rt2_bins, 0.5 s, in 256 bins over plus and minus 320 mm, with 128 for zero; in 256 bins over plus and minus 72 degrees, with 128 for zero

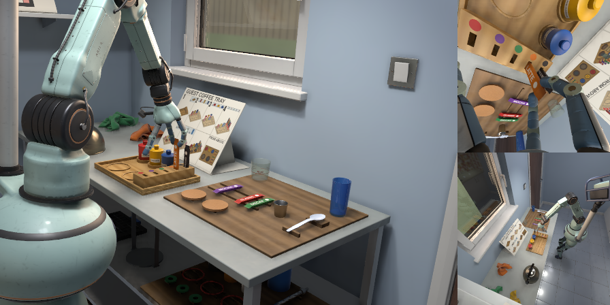R 472 226 150, 30 0 -95, 95 5 30, 89, tips 0 -116 124, 18 10 148, -18 9 147. Base. Camera -398 -1020 560, 64 71 -28, 75 -66 5

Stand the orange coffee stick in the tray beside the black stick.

0 128 128 124 129 128 128 99 128 128 128 128 128 128 128 128 128 128 128 128
